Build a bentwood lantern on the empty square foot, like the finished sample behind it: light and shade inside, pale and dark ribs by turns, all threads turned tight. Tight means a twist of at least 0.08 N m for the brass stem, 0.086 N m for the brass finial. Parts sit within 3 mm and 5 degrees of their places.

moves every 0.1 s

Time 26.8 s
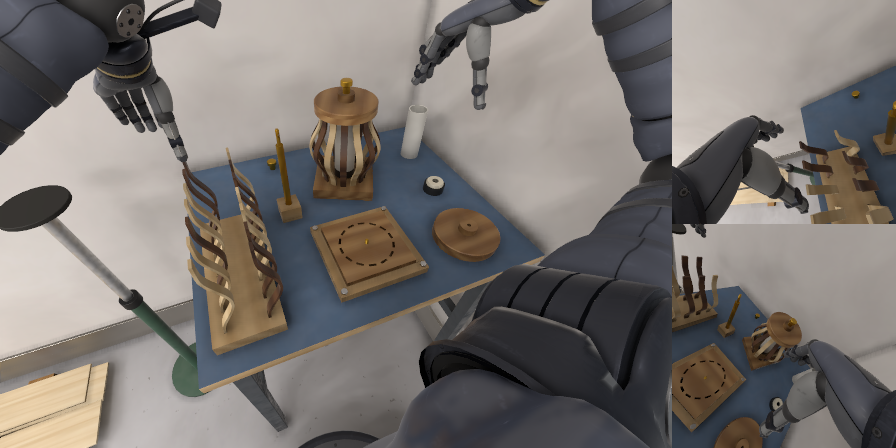C547 R545549368500600500439500579096t515488623i521606624m504606625r487607622l472604602e607555317 L434562354500600500561500421096t515512623i521394624m504394625r487393622l472396602e409541269

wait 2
Ri501500500r500489501l500498501
Ri502500500m501500500r500458494l502476507
Ri502500500m502500500r502437467l506446496
Rm502500500r503450448l507439468
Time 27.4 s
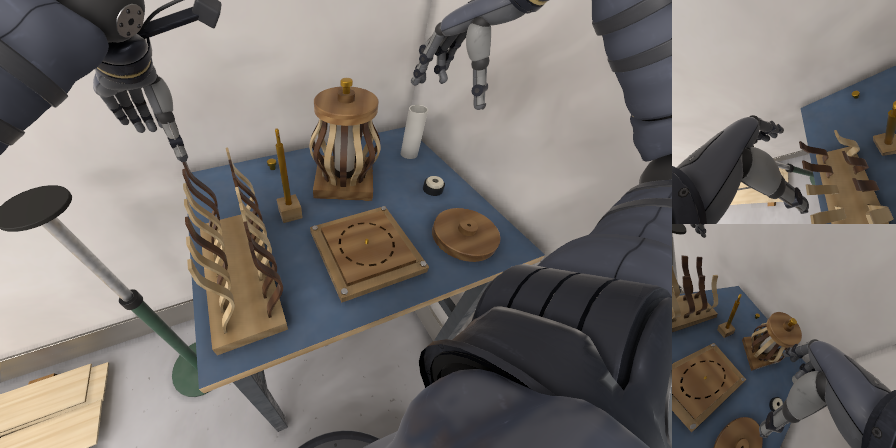C547 R545549368500600500439500579096t515488623i523605624m505606625r488561613l474576609e607555317 L434562354500600500561500421096t515512623i521394624m504394625r487393622l472396602e409541269

Rl505462455
Rl501490465
Rl500501487
Rr500501495l501500495
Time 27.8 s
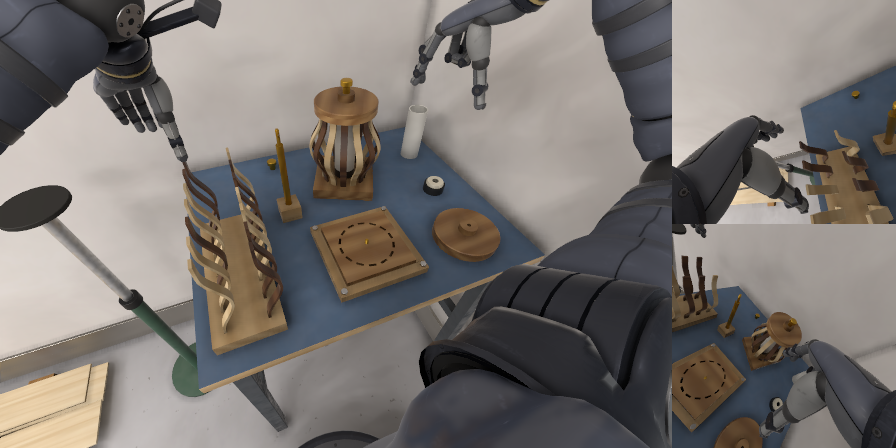C547 R545549368500600500439500579096t515488623i523606624m506606625r490539571l478538563e607555317 L434562354500600500561500421096t515512623i521394624m504394625r487393622l472396602e409541269

Rl501501497 Lm500502500
Rr500500498l501500498 Li498500500m500519499r500511501l500502501
Rr500500499l500500499 Li496500500m500544485r500542494l502524507
Rl500500499 Li495500500m502555462r502563467l506554496
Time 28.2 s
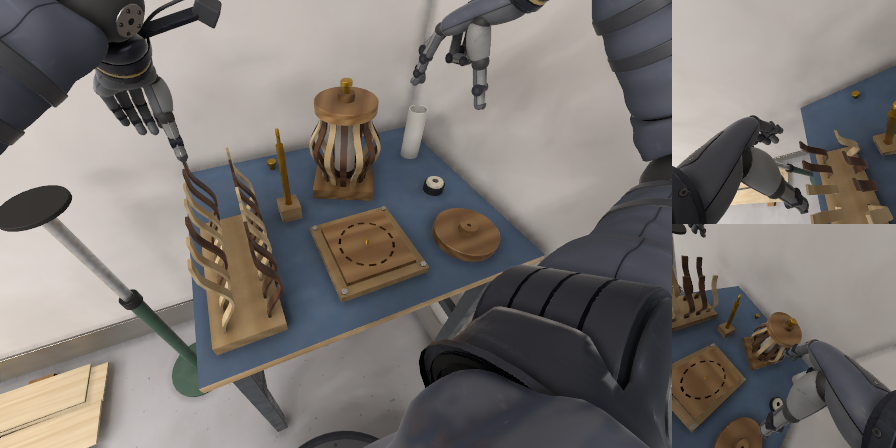C547 R545549368500600500439500579096t515488623i523606624m506606625r490540567l479539561e607555317 L434562354500600500561500421091t515512623i519394624m504417622r487411622l472403606e409541269

Lm502540457r503550448l507561468
Li498500500m502517470l505538455
Ll501511465
Lm500501494l500500486
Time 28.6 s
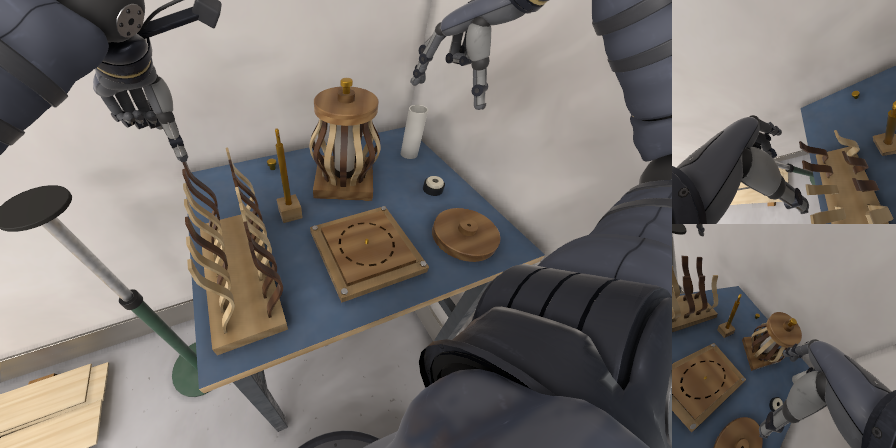C547 R545549368500600500439500579096t515488623i523606624m506606625r490540566l479539560e607555317 L434562354500600500561500421071t515512623i515395624m506457579r490461571l479463566e409541269

Lm500500495r500500498l500498495
R500497500 L500497500r500499496l500499497
R500491500e500491500 L500491500e500491500
R500484499e500484499 L500484499r500500498e499484500
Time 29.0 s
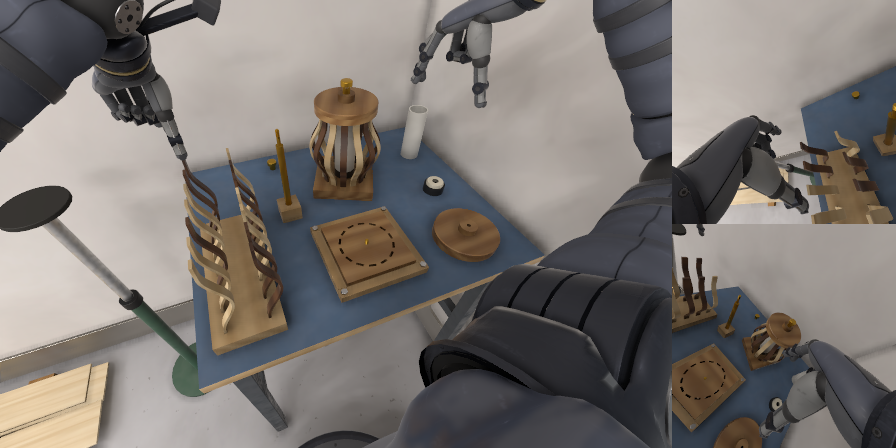C547 R545548368500600500439500579096t515488623i523606624m506606625r490540566l479539560e607555317 L434561354500600500561500421072t515512623i515394624m506456574r490460567l478461560e410540269

R500483499e501483499 L500483499r500500499e499483500
R500489499e500489499 L500489499e501489501
Le501496501
hold
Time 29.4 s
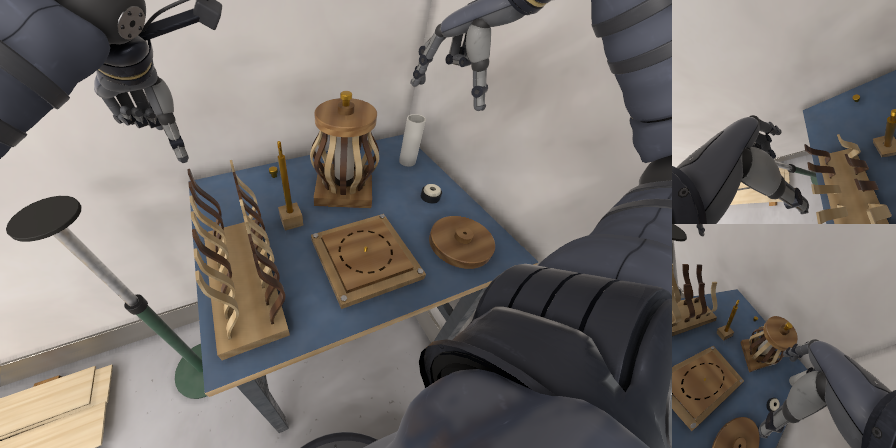C547 R545549368500600500439500579096t515488623i523606624m506606625r490540566l479539560e607556317 L434562354500600500561500421072t515512623i515394624m506457574r490460566l478461560e409541270

hold
hold
hold
B500500503
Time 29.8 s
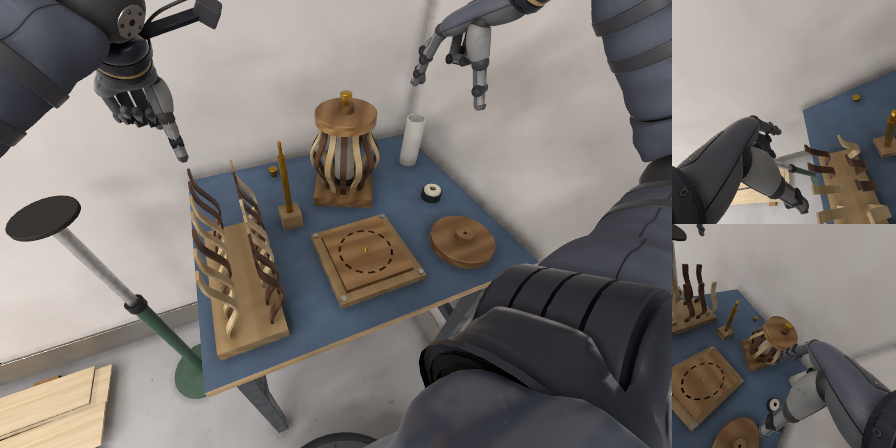C547 R545549368500600500439500579096t515488623i523606624m506606625r490540566l479539560e607556317 L434562354500600500561500421072t515512623i515394624m506457574r490460566l478461560e409541270

B500500516
B500500534
R497499500 L497500499 B500500547
B500500550
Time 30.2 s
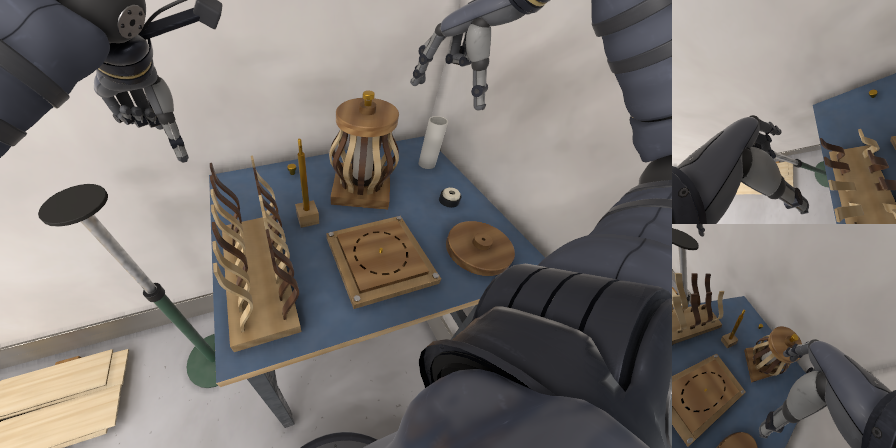C547 R545549368500600500439500579096t515488623i523606624m506606625r490540566l479539560e607556317 L434562354500600500561500421072t515512623i515394624m506457574r490460566l478461560e409541269

R497499499 L497500499 B500500543
B500500527
R503501500 L503499500
R505501500 L504499501
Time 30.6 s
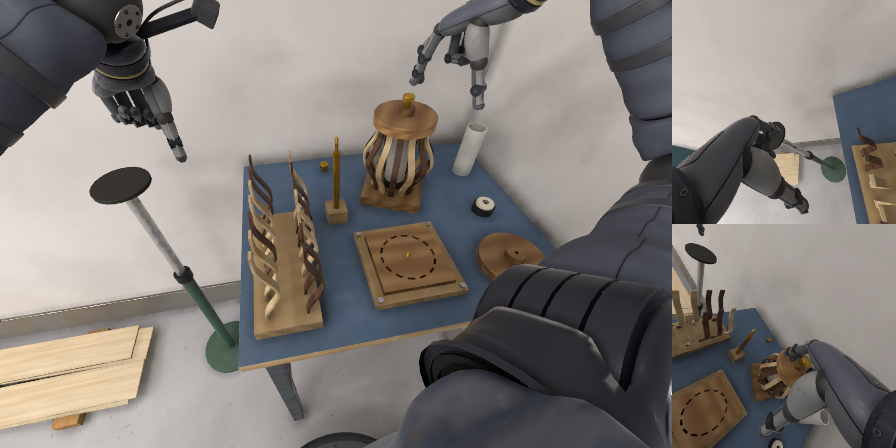C547 R544549368500600500439500579096t515488623i523606624m506606625r490540566l479539560e608555317 L434562354500600500561500421072t515512623i515394624m506457574r490460566l478461560e410541269

hold
L500500500
hold
hold
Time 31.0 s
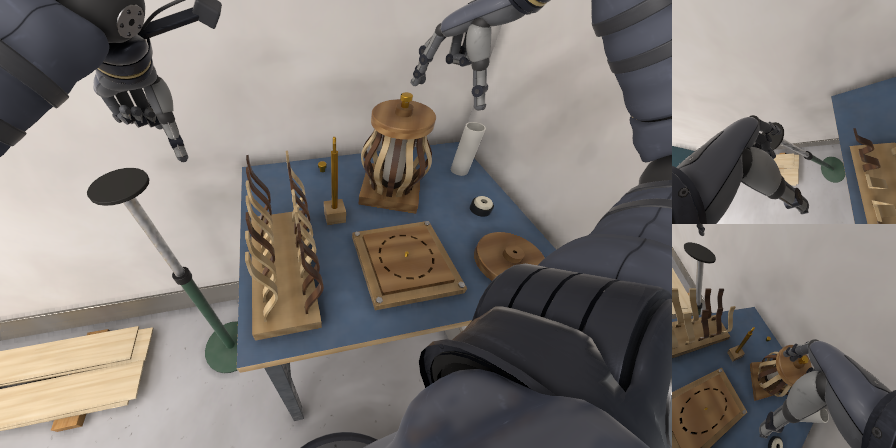C547 R545549368500600500439500579096t515488623i523606624m506606625r490540566l479539560e608556317 L434562354500600500561500421072t515512623i515394624m506457574r490460566l478461560e410541270

hold
hold
hold
R499500500
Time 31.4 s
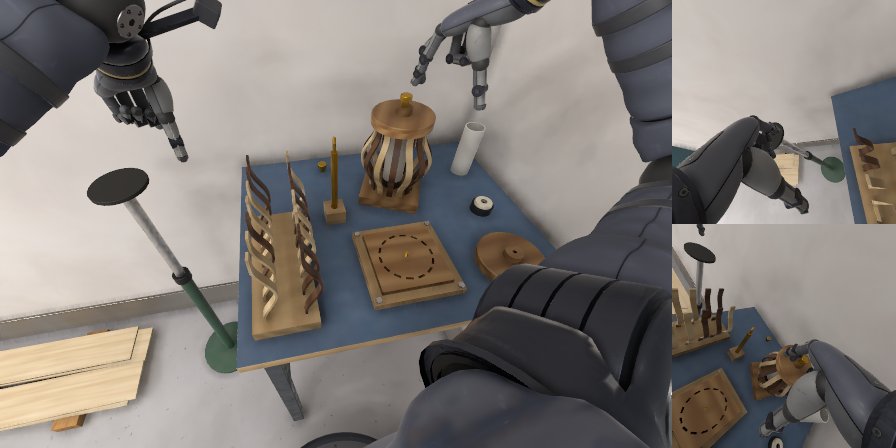C547 R545549368500600500439500579096t515488623i523606624m506606625r490540566l479539560e607556317 L434562354500600500561500421072t515512623i515394624m506457574r490460566l478461560e409541269

R497499502502499500500
R496499504503498500500
R496499505504496501500
R494498507505496501500
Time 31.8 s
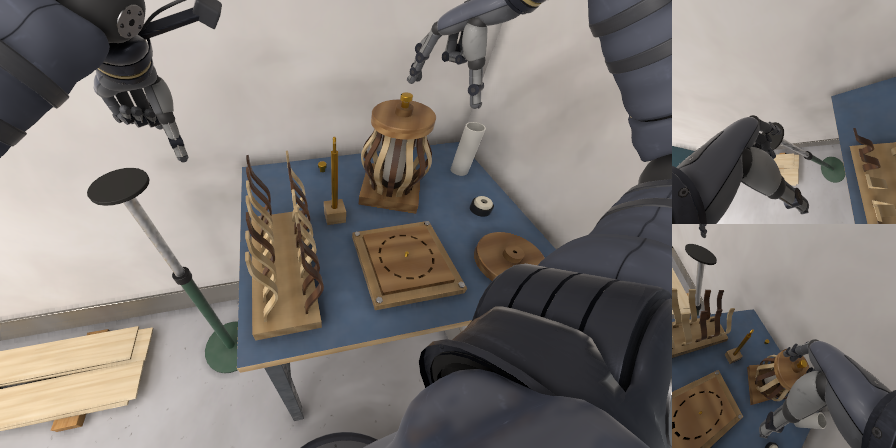C547 R544549369500600503437498578096t515488623i523606624m506606625r490540566l479539560e607556317 L434562354500600500561500421072t515512623i515394624m506457574r490460566l478461560e409541270

R492497508507495501500
R491496510508494500500
R490496511510493500500
R488496512511493501500e498504503 Le500499500
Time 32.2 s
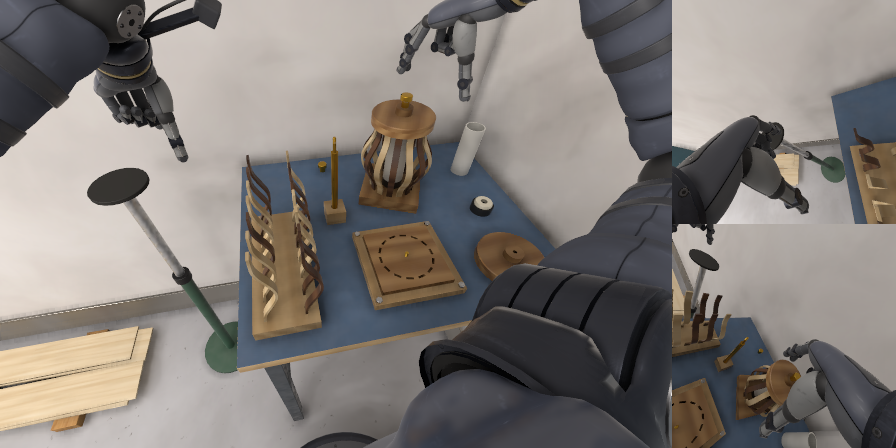C547 R540547375498599516430488570096t515488623i523606624m506606625r490540566l479539560e607555318 L434562354500600500561500421072t515512623i515394624m506457574r490460566l478461560e409541270

R487495513512492501500e497503503
R486492515514491500500e498501502
R485492515516491499500e497502502
R484490515518490499500e497501503
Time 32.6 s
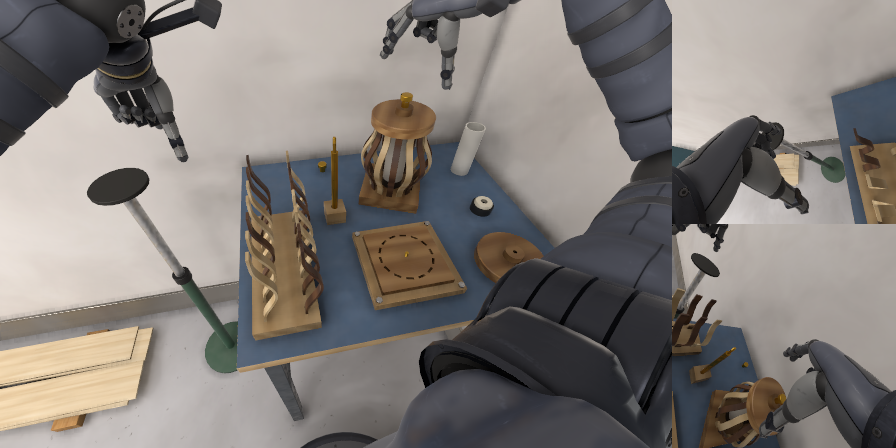C547 R534545381496595532422477559096t515488623i523606624m506606625r490540566l479539560e606556319 L434562354500600500561500421072t515512623i515394624m506457574r490460566l478461560e409541269

R483488516519490499500e498501502
R483487517520490499500e497502502
R482485516522489499500e497503503
R481483514524489498500e498500502
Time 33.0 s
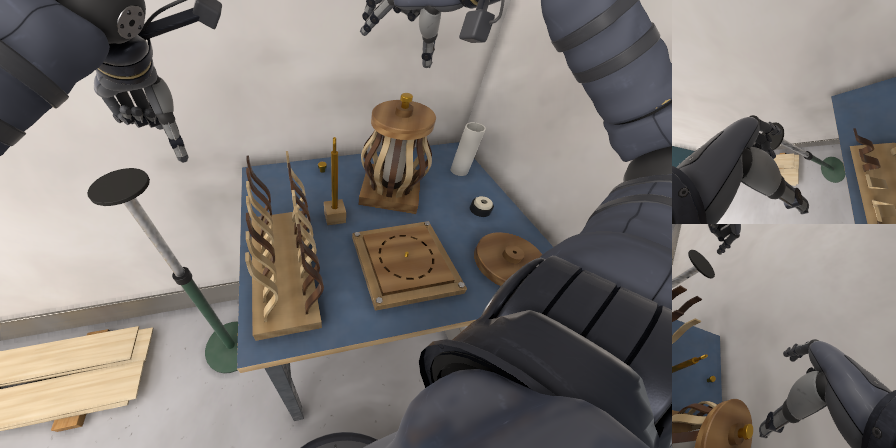C547 R526538390490579561413463534096t515488623i523606624m506606625r490540566l479539560e605556320 L434562354500600500561500421072t515512623i515394624m506457574r490460566l478461560e409541269

R481482513525490497500e497500502
R481479512526491497500e497500503
R481476510528491497500e496501504
R480475508530491496500e498502503
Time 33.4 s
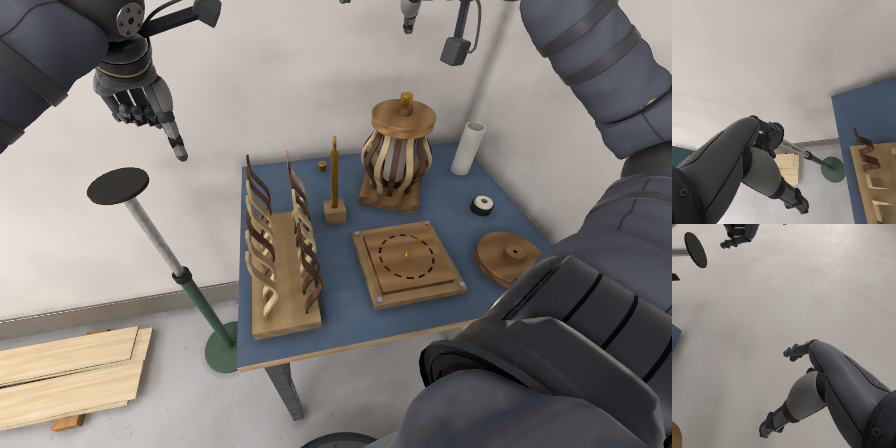C547 R517528396483551585408461505096t515488623i523606624m506606625r490540566l479539560e604555322 L434562354500600500561500421072t515512623i515394624m506457574r490460566l478461560e409541269

R481474505531491496500e498501503
R482473502533493496500e499501502
R485469500536495496500e498501503
R491464501540498495500e497503504
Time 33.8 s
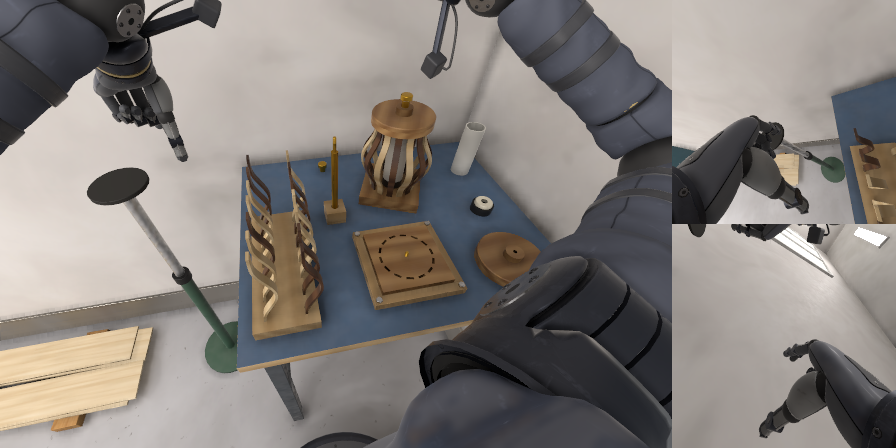C547 R509513398476506597406472478096t515488623i523606624m506606625r490540566l479539560e603554323 L434562354500600500561500421072t515512623i515394624m506457574r490460566l478461560e409541269

R500457503546504494500e495506506
R507454501549508493500e493508507
R508456497549511492500e492509508
R506460491548513491500
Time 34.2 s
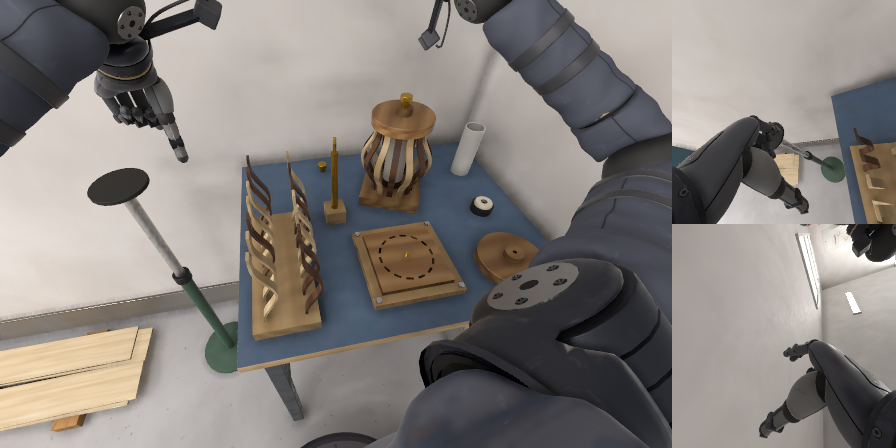C547 R511494398481450584403497476096t515488623i523606624m506606625r490540566l479539560e600557325 L434562354500600500561500421072t515512623i515394624m506457574r490460566l478461560e409541269

R500466484548513490500
R494473479548512488500
R488481475547512486500
R484488474546513485500
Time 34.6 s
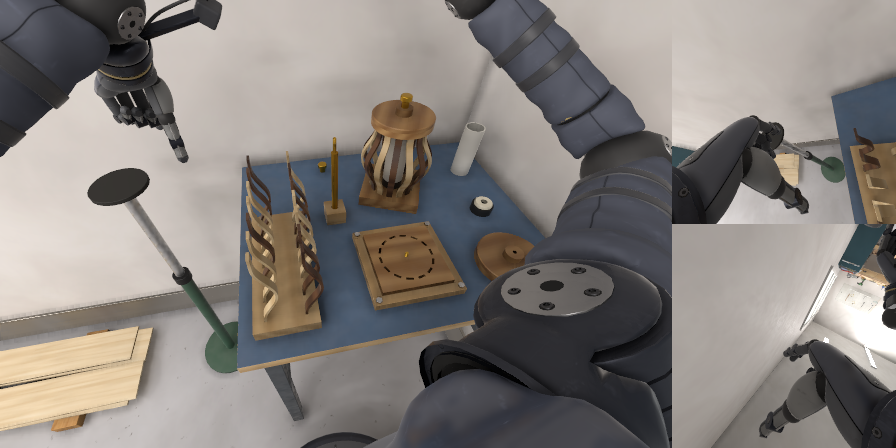C547 R510479389479408534403523503096t515488623i523606624m506606625r490540566l479539560e596559329 L434562354500600500561500421072t515512623i515394624m506457574r490460566l478461560e409541269

R481494477545514485500
R480499482544515485500
R479503489543517484500
R478505496541518484500
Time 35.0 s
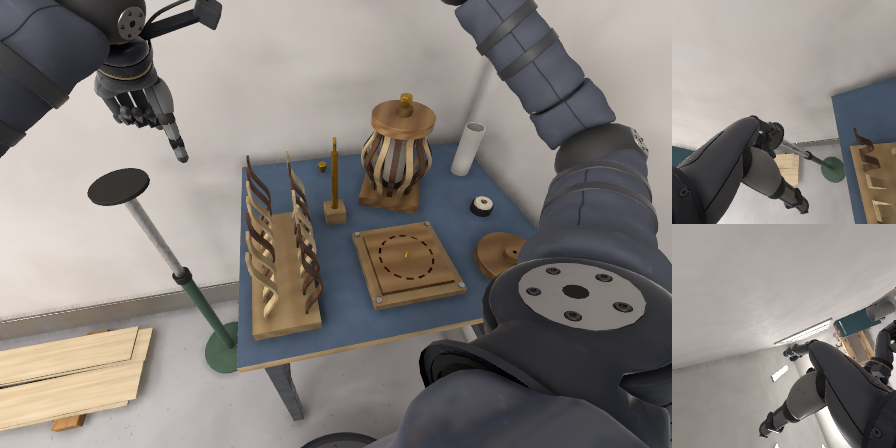C547 R499478377455416471417528548096t515488623i523606624m506606625r490540566l479539560e590559335 L434562354500600500561500421072t515512623i515394624m506457574r490460566l478461560e409541269

R477507501540518483500
R476510503539517481500e485487511
R475514501539514479500e487483509
R476519496538510477500e489481506 Le500498500
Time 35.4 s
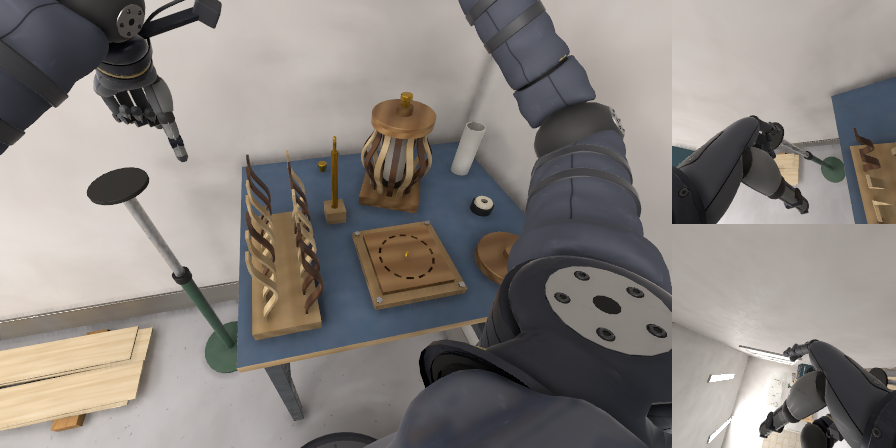C547 R487484377426459447438510578096t515488623i523606624m506606625r490540566l479539560e582554340 L434562354500600500561500421072t515512623i515394624m506457574r490460566l478461560e409541269

R478523491534506475500e493479503
R484525488530504475500e495480502
R490526489528501475500e497480500
R496527492526500475500e498480499
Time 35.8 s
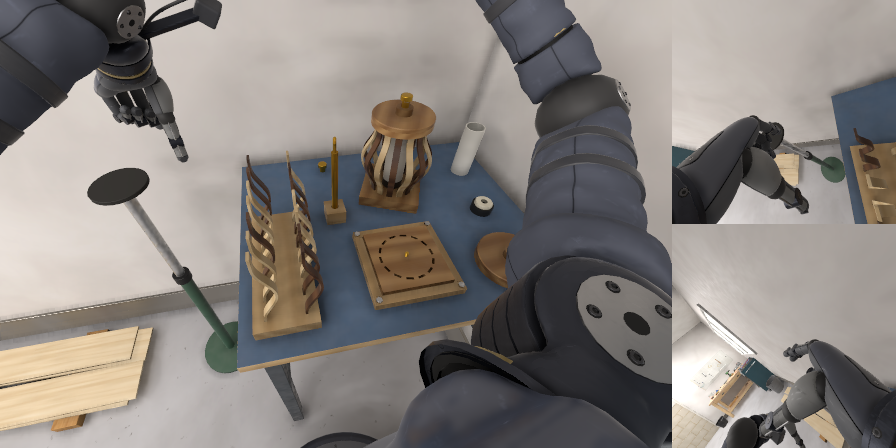C547 R480497373418516445443493582096t515488623i523606624m506606625r490540566l479539560e580545341 L434562354500600500561500421072t515512623i515394624m506457574r490460566l478461560e409540269

R502525496524500476500e502480496
R507524500523501476500e500481497
R512521503521501477500e501483496
R516519505519501477500e502483495
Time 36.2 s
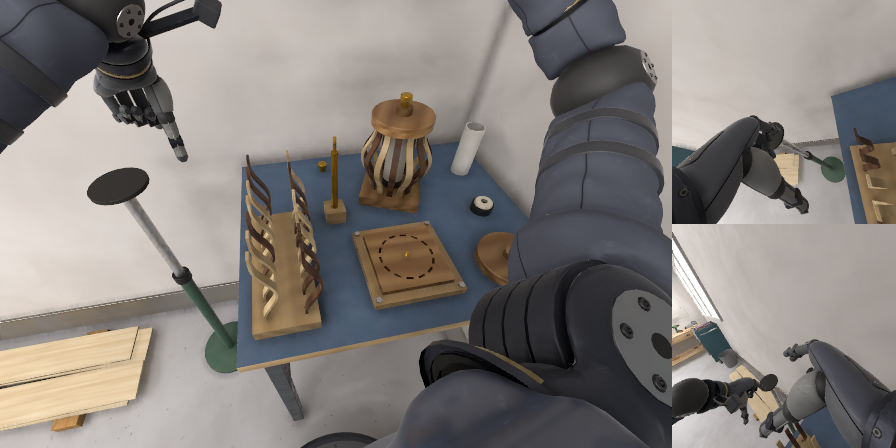C547 R482508373430557457440486579096t515488623i523606624m506606625r490540566l479539560e580537339 L434562354500600500561500421072t515512623i515394624m506457574r490460566l478461560e409540269

R520516507517501478500e502484495
R522513508515501479500e502485495
R523511508514501480500e503486494
R525508508512502481500e503487494
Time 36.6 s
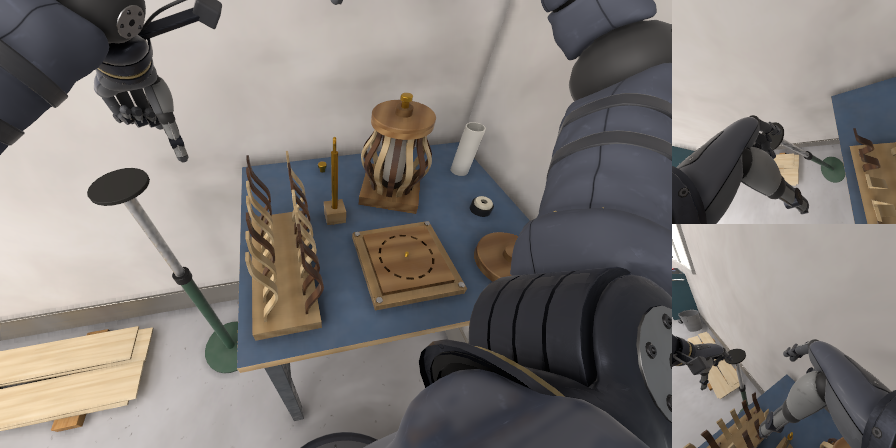C547 R493517377456587477437488577096t515488623i523606624m506606625r490540566l479539560e582531337 L434562354500600500561500421072t515512623i515394624m506457574r490460566l478461560e409540269

R525506507510502483500e504490494
R525504506509502484500e503490495
R524503506508502485500e503491495
R523501505506502487500e502491495
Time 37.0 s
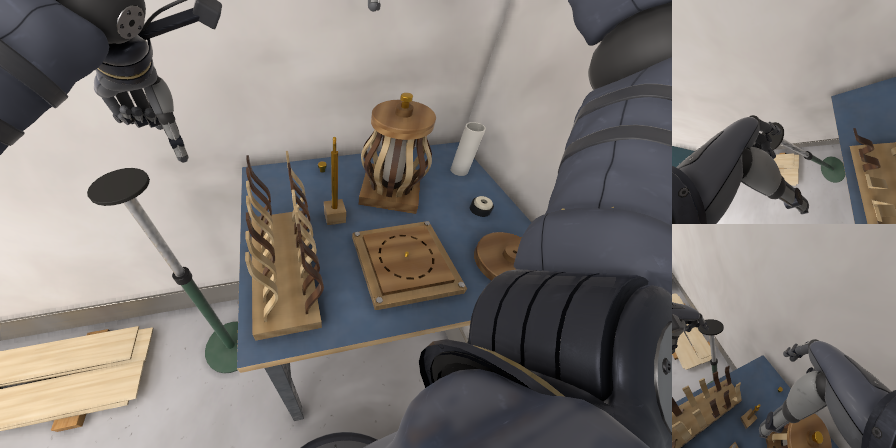C547 R505520381478597491437493577096t515488623i523606624m506606625r490540566l479539560e583527334 L434562354500600500561500421072t515512623i515394624m506457574r490460566l478461560e409541269

R521500504505502488500e502492495
R519499503504502489500e501492496
R516499502503502491500e502494496
R513499501503501493500e502496497
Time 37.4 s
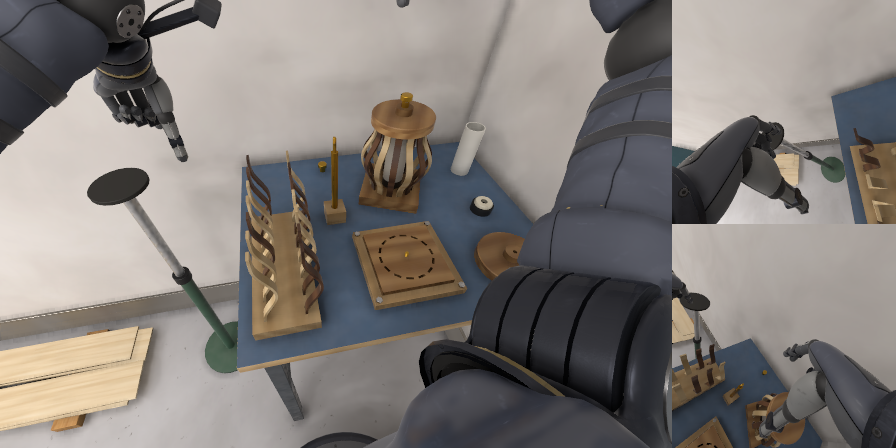C547 R515520383493600497439498579096t515488623i523606624m506606625r490540566l479539560e584523332 L434562354500600500561500421072t515512623i515394624m506457574r490460566l478461560e409540269

R511500501502501494500e501497498
R508499501501501496500e501498498
R505500501501501498500
hold
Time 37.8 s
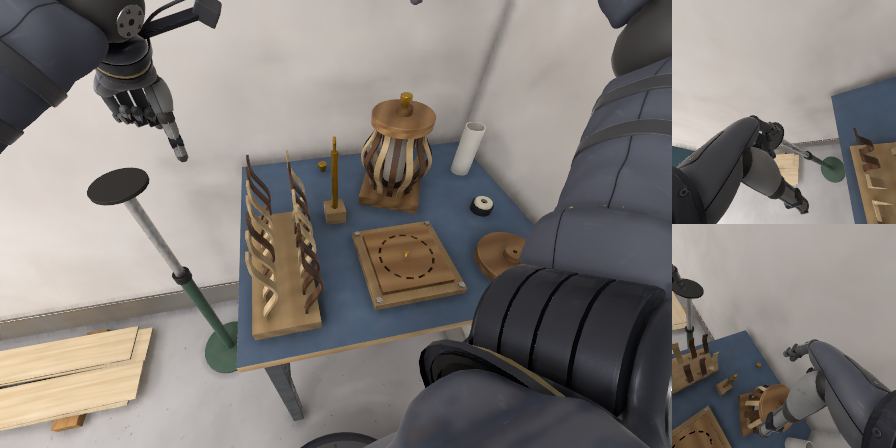C547 R518519383499600500440500580096t515488623i523606624m506606625r490540566l479539560e585522331 L434562354500600500561500421072t515512623i515394624m506457574r490460566l478461560e409540269

hold
R500499499
hold
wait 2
R486504501500505500500t500505501i500491501m500494500 L492501487t500495501i500505501
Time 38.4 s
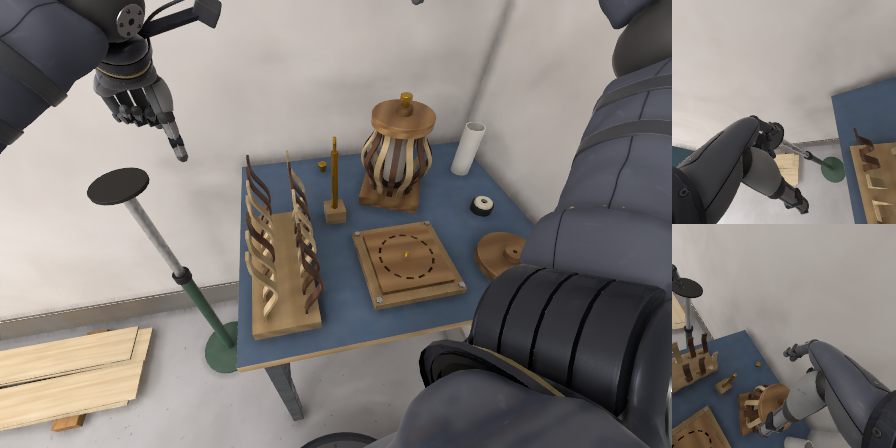C547 R518520383499600500441500581096t515488623i523605624m506606625r490540566l479539560e585523331 L434562354500600500561500421071t515512623i515395624m506457574r490460566l478461560e409540269

R471508503500511500500t500512501i500485501m500488500 L484501474t500488502i500511502e473503482
R458511504500516499500t500512501i501486500m500488500 L475502463t500488501i500512501e464497472
R451513505500519499500t500513500i501489500m500488500 L470502457t500488500i500513500e460491463
R450514505500520500500t500512500i500488500m500488500 L470502454500499500500t500490500i500511500e461494459
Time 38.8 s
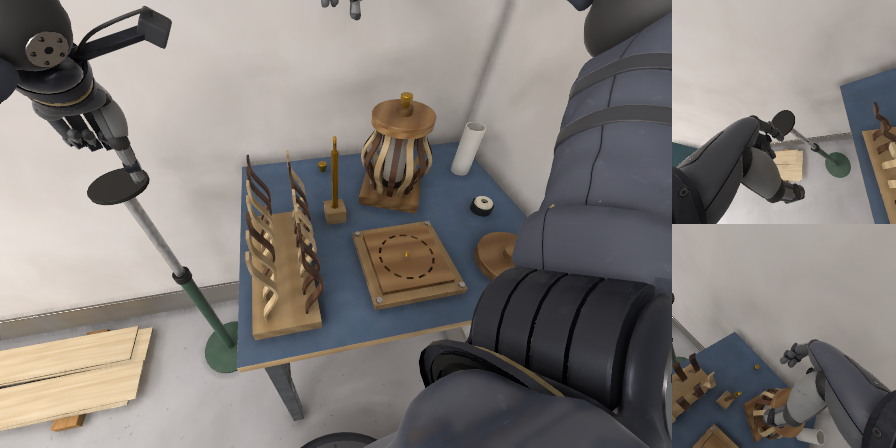C547 R500525386501600499463501593070t515504624i524587625m506590625r490540566l479539560e576517334 L424563337500600501561501421048t515497625i515411625m506457574r490460566l478461560e395540258

R453513506501520500500t500513500i500487500m500488500 L472502454t500489500i500512500
R461511505501517500500t500512500i500488500m500488500 L473502454t500488500i500512500
R470509504500512500500t500511500i500494500m500488500 L472502455t500490500i500512500
R484504502500506501500t500510500i500495500m500490500 L472503455t500491500i500512500
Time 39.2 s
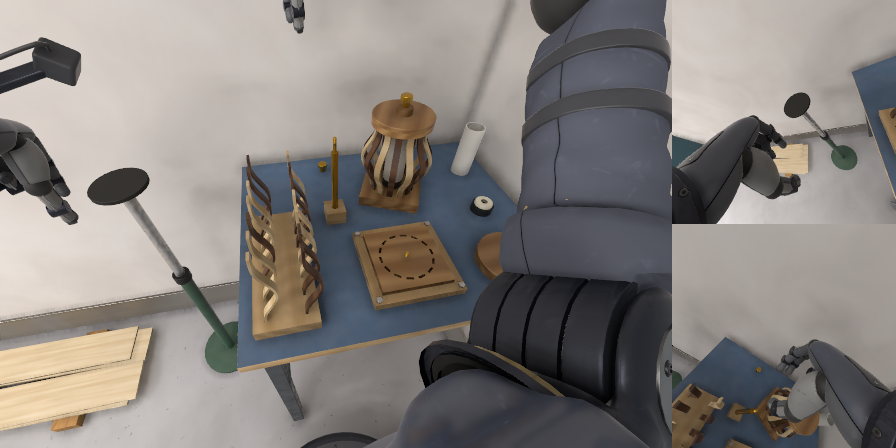C547 R484530388501600499484501599041t515518624i524574625m506575625r490540566l479539560e560511337 L411564318500600501562501421027t515484625i515426626m506457574r490460566l478461560e381542240

R496501500t500502500i500496500m500495500 L473502456t500491500i500510500
Rt500503500m500497500 L478501463499499500500t500491500i500505500e484504461
Rt500503499m500497499 L485500473t500498499i500505499e490501471
Rt501514497i499494499m500493498r500500498l500501498 L491500486t501485496i502518495m500500498r500500498l501499498e495501484
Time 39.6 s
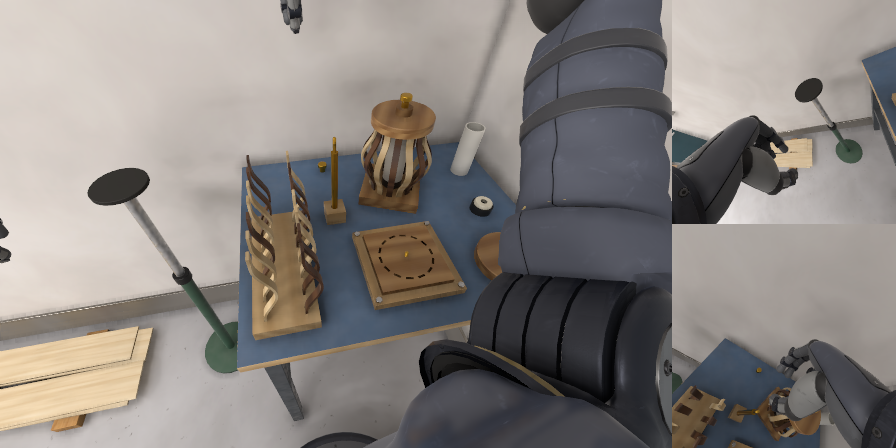C547 R484530388500600500484500599033t515522624i524570625m506570625r490540566l479539560e559511338 L403564304500600501562501422015t515476625i516433625m506457574r490460566l478461560e373545224

Rt500503500i500498500m500498500r499500500l500501500 L497501496t500498499i500503499m500499500r500500499l501500500e498500494
Rt500498501i500501500m500502501r500500501l500500501 Lt501484496i502512496m500500499r500500498l500500499
Rr500500501 Lt499503502i498491503m500500501r500500501l500500501
Lt500497500i500502500m500501500r499500500l500500499
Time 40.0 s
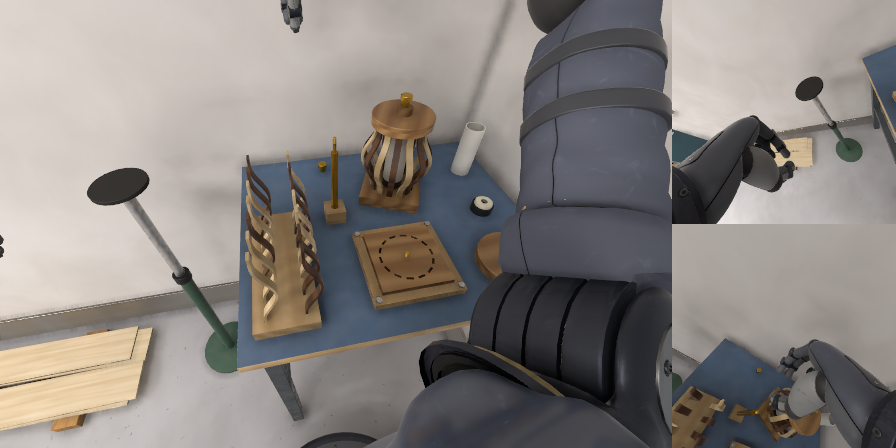C547 R484530388500600500484500599030t515524624i524569625m506570625r490540566l479539560e559511337 L402565303500600500562500422002t515466623i516441624m506456574r490460565l479461559e373544222

Ri500501500 Lt499507502i498490502m500500501r500500501l500500501
Li499494501 B499500496
B496500485
B492500468
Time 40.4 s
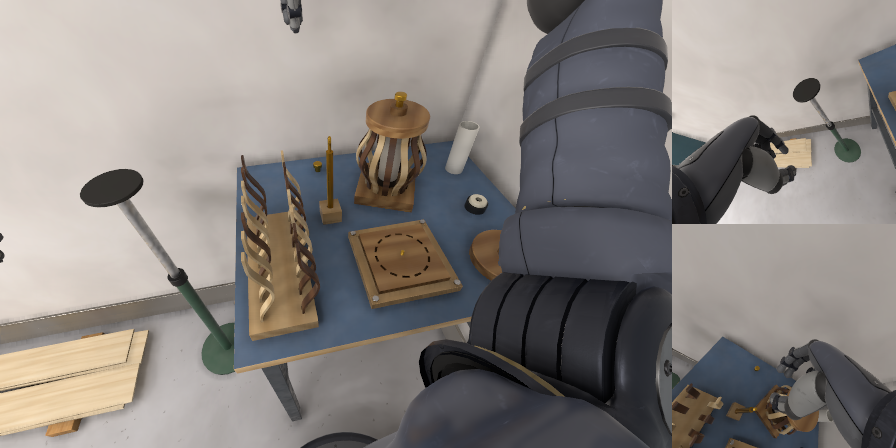C547 R484530388500600500484500599031t515524624i524570625m506570625r490540566l479539560e558511338 L402565303500600500562500422010t515471624i515435625m506456574r490460566l478461560e373544221

R504500500500501500500 L503499500 B488501452
B485501440
R504499500 L503499501 B483501435
B482501433
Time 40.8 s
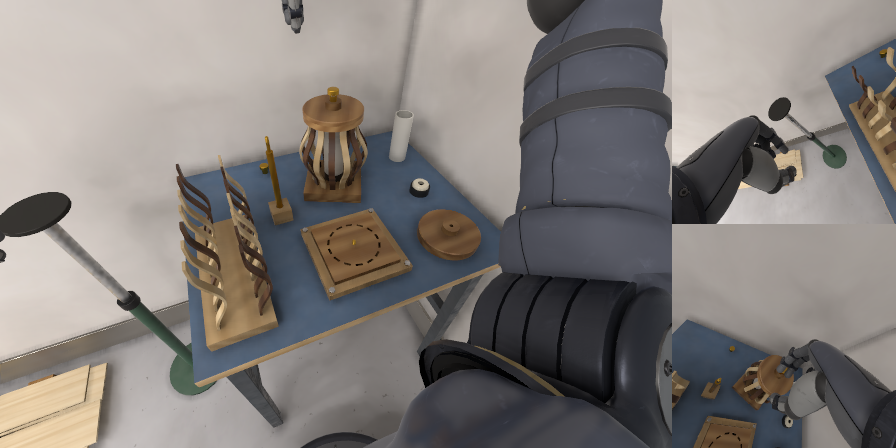C547 R485530388500600500485500599031t515524624i524570625m506570625r490540566l479539560e555511339 L402565303500600500562500422011t515471624i515435625m506456574r490460566l478461560e372544219

B483501434
B485501441
B488501452
B491500467
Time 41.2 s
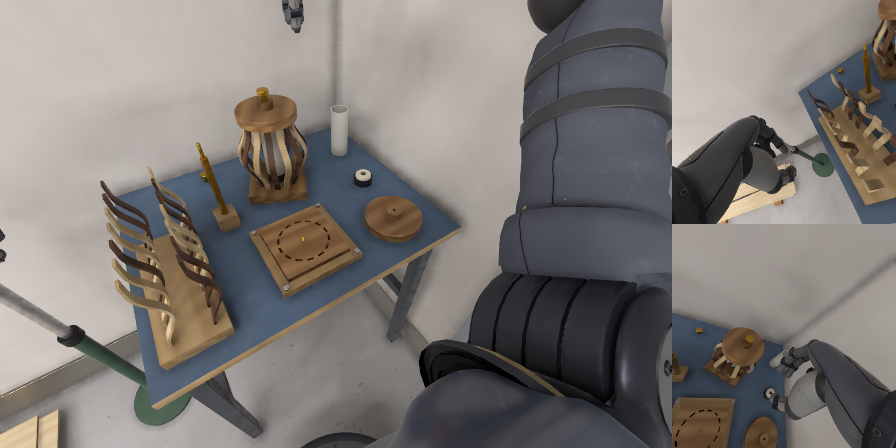C547 R485530388500600500485500599031t515524624i524570625m506570625r490540566l479539560e558511337 L402564303500600500562500422011t515471624i515435625m506456574r490460566l478461560e372544223

L498500499 B495500483
R496500499 B504500493
R495500499 L497501499 B518500492
B534500486
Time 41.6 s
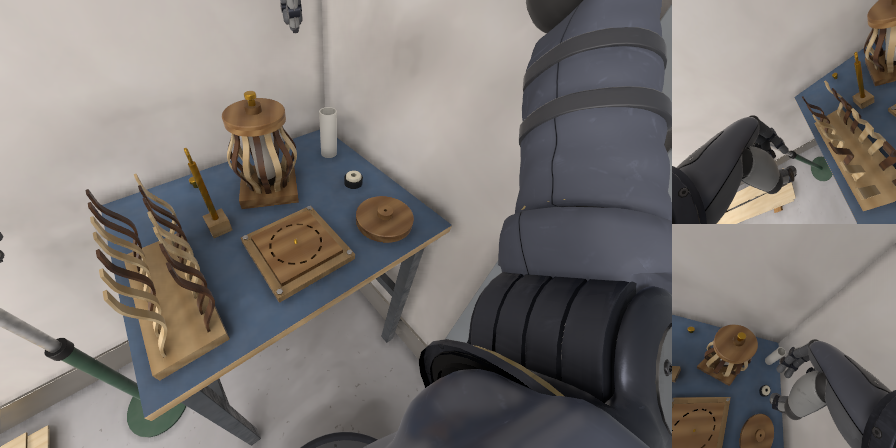C547 R484529388500600500485500599031t515524624i524570625m506570625r490540566l479539560e558511338 L402564303499600501563501422011t515471624i515435625m506456574r490460566l478461560e373545222

L497503505 B544499480
R499504507 B547499477
B542499481
R502498497 B530500487
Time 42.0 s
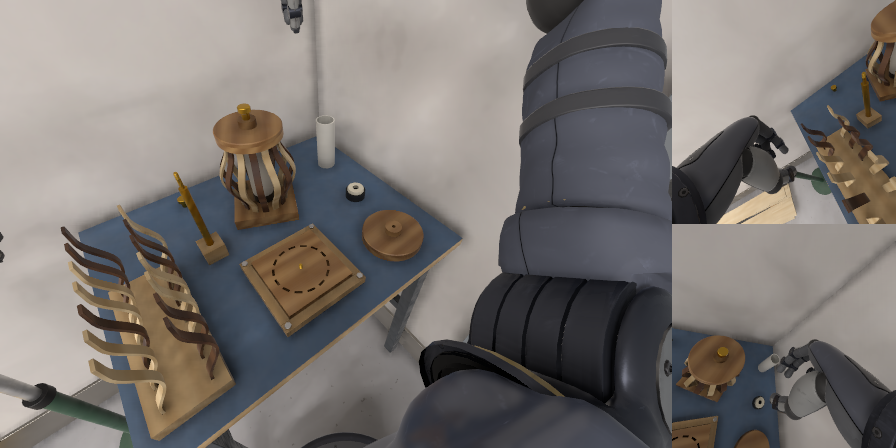C548 R484530388500600499485501599031t515524624i524570625m506570625r490540566l479539560e560511335 L402565303500600500562500422011t515471624i515435625m506456574r490460566l478461560e374544218

B513500494
hold
hold
hold
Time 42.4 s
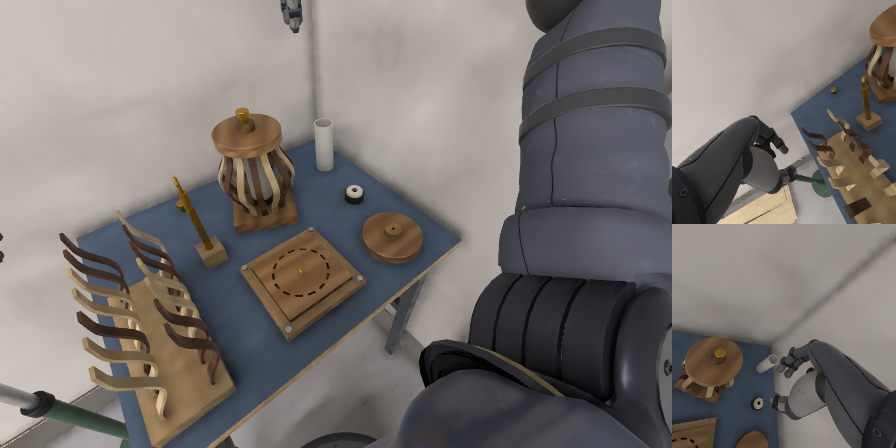C547 R484529388500600500485500599031t515524624i524570625m506570625r490540566l479539560e558511338 L402564303500600500562501422011t515471624i515435625m506456574r490460566l478461560e372545223

hold
hold
hold
hold
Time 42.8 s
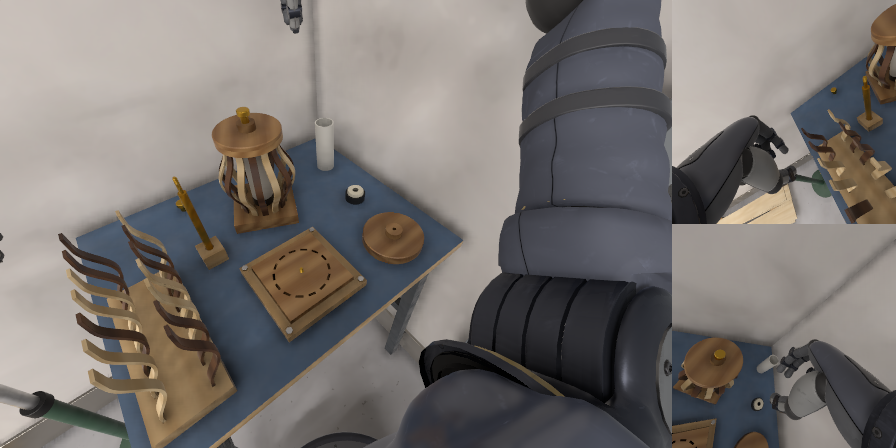C547 R484530388500600500485500599031t515524624i524570625m506570625r490540566l479539560e559511337 L402565303500600500562500422011t515471624i515435625m506456574r490460566l478461560e373544222

hold
hold
L493501490500506500500
L486500478500512500500
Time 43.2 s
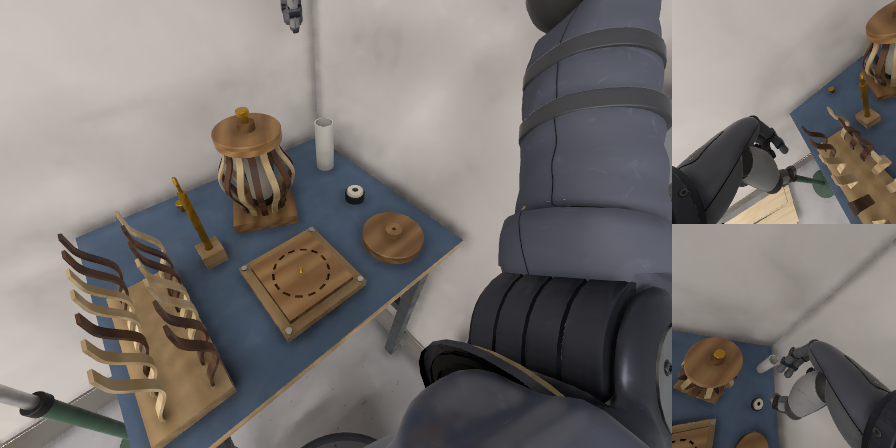C548 R484530388500600499485501599031t515524624i524570625m506570625r490540566l479539560e558511337 L400565300500600500558500418011t515471624i515435625m506456574r490460566l478461560e372545219

L481499468500516500500
L479500464500519500500
L481500469500517499500
L486500478500513499500
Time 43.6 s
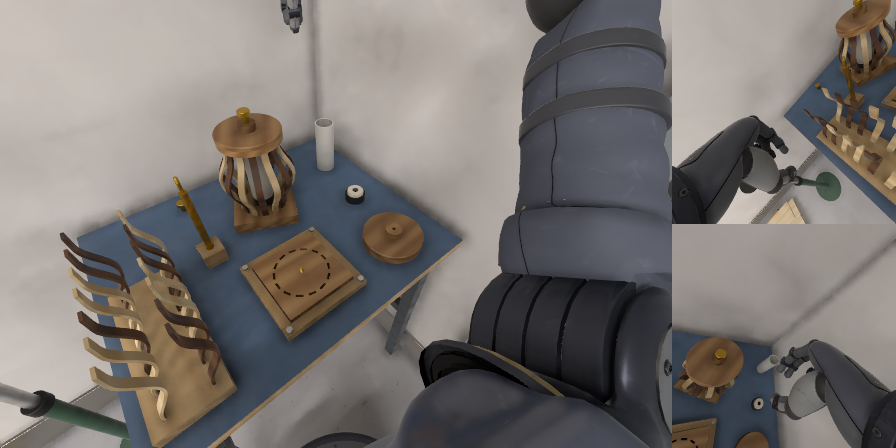C547 R484529388500600500485500599031t515524624i524570625m506570625r490540566l479539560e559511338 L393565288500600500538500407011t515471624i515435625m506456574r490460566l478461560e369550199

L493500489500507500500
hold
hold
L500499500
hold
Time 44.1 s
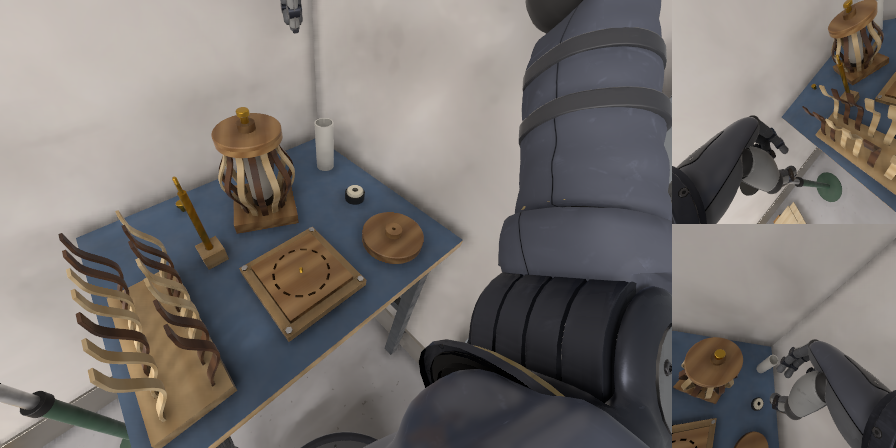C547 R484530388500600500485500599031t515524624i524570625m506570625r490540566l479539560e558511337 L391565285500600500532500405011t515471624i515435625m506456574r490460566l478461560e369550194

hold
B497500495
B489500481
L502499500 B478501463
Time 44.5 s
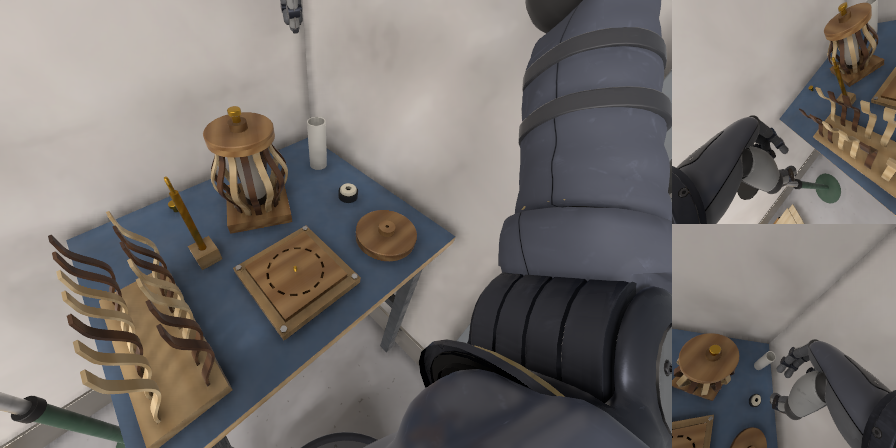C548 R484530388501600499485501599031t515524624i524570625m506570625r490540566l479539560e557511338 L391565285500600500532500405011t515471624i515435625m506456574r490460566l478461560e370550192

R506498498 L505498499 B471501451
B470501450
B476501460
B486500477
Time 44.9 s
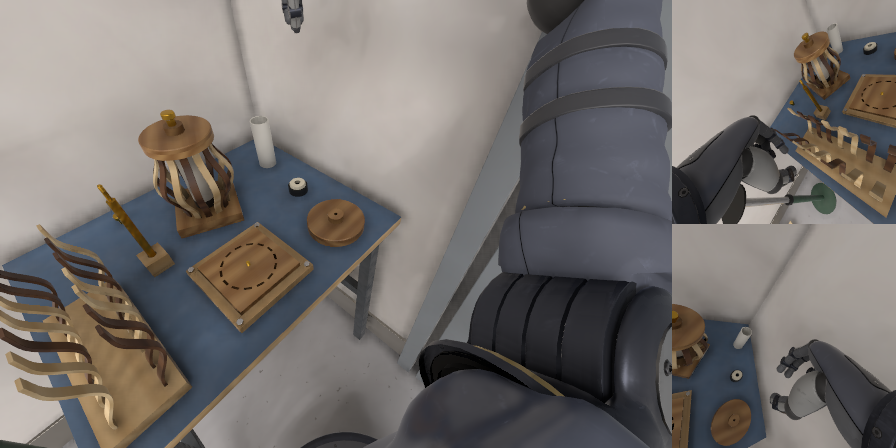C547 R484529388499600500485500599031t515524624i524570625m506570625r490540566l479539560e556511339 L390564285499600500532501405011t515471624i515435625m506456574r490460566l478461560e367550195

L494503501
R492502502 L494503501
hold
hold
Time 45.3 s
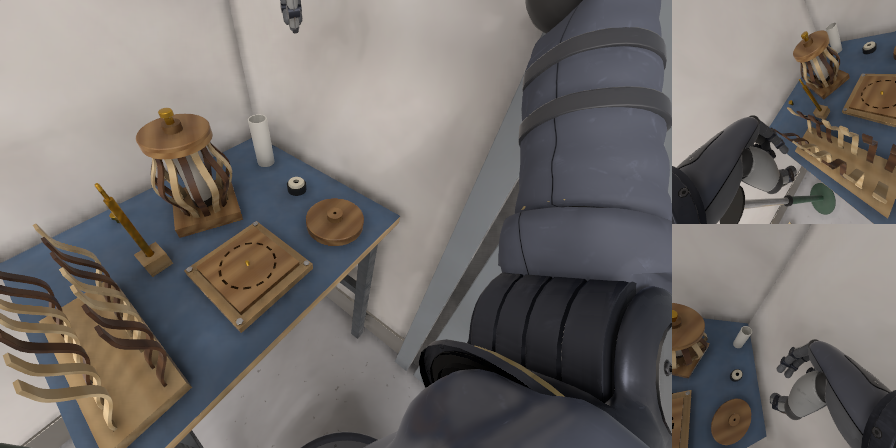C547 R484530388500600500485500599031t515524624i524570625m506570625r490540566l479539560e559511337 L391565285500600500532500405011t515471624i515435625m506456574r490460566l478461560e370550194

hold
hold
hold
hold
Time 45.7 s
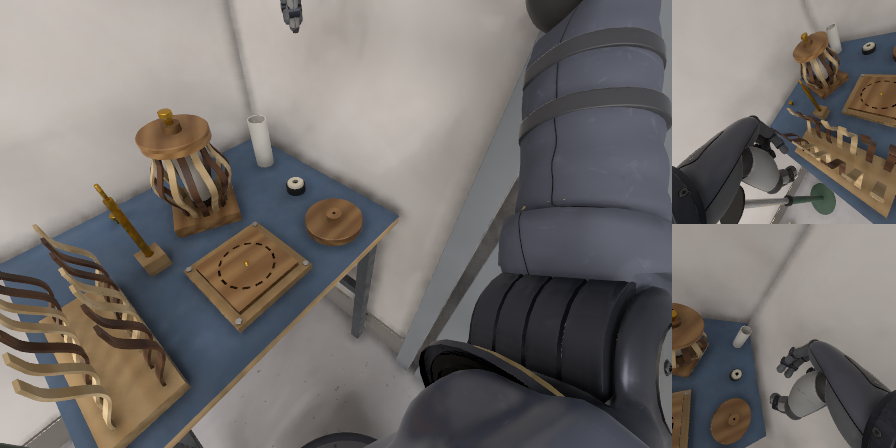C547 R484530388500600500485500599031t515524624i524570625m506570625r490540566l479539560e559511337 L391565285500600500532500405011t515471624i515435625m506456574r490460566l478461560e370550194

hold
R499500499
R488504494500499500500
R473509490500497500500
